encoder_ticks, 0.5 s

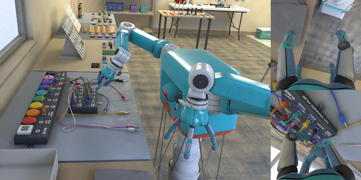R joints 93 73 -84 136 61 -79 6, 451 -244 909, 56 -7 -83, 13 99 0, 28, tips 0 -27 114, -12 0 96, 0 15 123, 18 0 75. L joints 94 129 -68 131 -59 100 -94, 234 458 1025, 0 0 -100, -50 -87 0, 126, tips 0 73 123, 73 0 123, 0 -73 123, -73 0 123. Torso joints 341. Base. Camera 577 1105 1506, -22 -89 -41, -98 21 6
3108,2879,1094,3597,2743,1153,2120,28,0,-27,114,-12,0,96,0,15,123,18,0,75,3122,3517,1277,3540,1381,3185,982,126,0,73,123,73,0,123,0,-73,123,-73,0,123,341,0,0,2048

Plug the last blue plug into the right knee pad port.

3163,2848,1117,3480,3003,1092,2163,28,0,-27,114,-18,0,84,0,15,123,17,0,80,3121,3518,1276,3541,1380,3184,982,126,0,73,123,73,0,123,0,-73,123,-73,0,123,341,0,0,2048
